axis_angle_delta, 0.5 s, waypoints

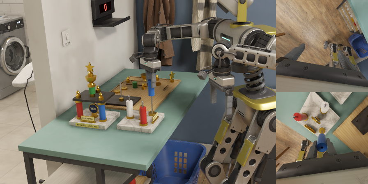R 429 -126 180, 0 0 -100, 27 -96 0, 29. L 308 351 229, 0 0 -100, 0 -100 0, 110. Base. Camera 937 1616 793, -23 -91 -34, -96 26 -5

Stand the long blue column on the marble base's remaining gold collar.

right position: 0.0 0.0 -7.6; rotation: 0.14 -0.89 -0.43 0.1; gripper: 0.0
base: 0.0 0.0 0.0
